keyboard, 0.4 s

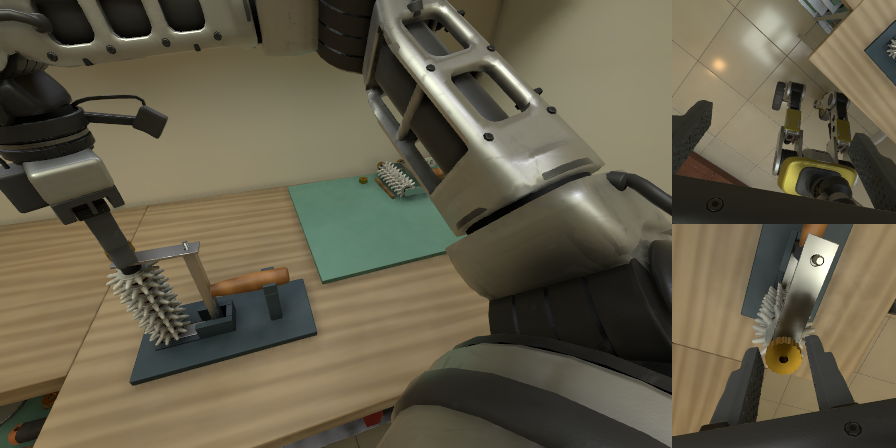R -259 212 237, 0 100 0, 75 0 -67, 35. L -396 -29 -27, 0 100 0, 70 0 72, 110. Base. Head -46 37. Camera 1271, 0 60 80, 100 0 0

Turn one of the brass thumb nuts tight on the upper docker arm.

R> q42
